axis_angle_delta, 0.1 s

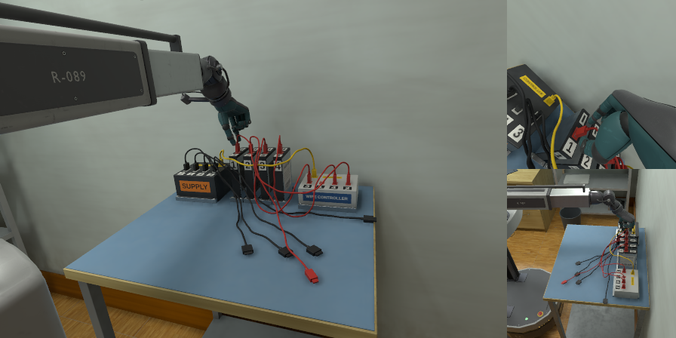R 826 43 190, 0 -14 -99, 100 -1 0, 11, tips 15 27 122, 15 68 123, 6 37 87, -9 32 78, -18 32 70. Base. Camera 3 -329 386, 88 35 -31, 34 -94 -9

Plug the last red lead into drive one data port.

position: 0.0 -0.1 -0.6; rotation: 1.00 0.01 0.00 6.7; gripper: 1.0; thumb: 0.0 -0.1 0.0; index: 0.0 0.0 0.0; middle: 0.0 0.0 0.1; ring: 0.0 0.0 0.0; little: 0.0 0.0 0.0
base: 0.0 0.0 0.0
